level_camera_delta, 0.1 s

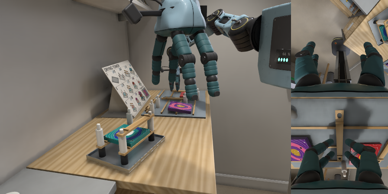R 166 281 1210, 0 100 0, 27 0 96, 26, tips 19 -21 131, 19 21 131, -19 21 131, -19 -21 131. L 56 70 341, 0 100 0, -34 0 94, 112, tips 19 66 131, 19 -66 131, -19 -66 131, -19 66 131. Base. Camera 372, -2 26 96, 100 6 0

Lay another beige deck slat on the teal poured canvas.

R500501500501500500500t500500500i500500500m500500500r500500500 L500500499500500500500
